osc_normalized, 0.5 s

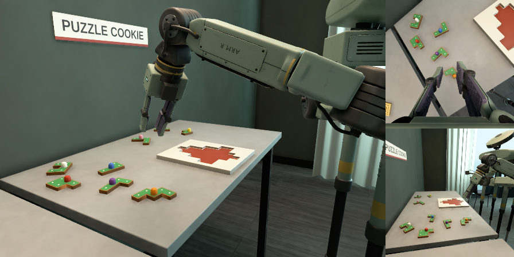R 665 211 190, 39 -24 -89, -77 -61 -17, 30. Base. Camera 421 811 336, 22 -95 -24, -97 -23 0

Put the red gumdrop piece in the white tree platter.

[0.780, -0.019, -0.298, -0.116, 0.074, 0.159, 0.50, 0.000, 0.000, 0.000]
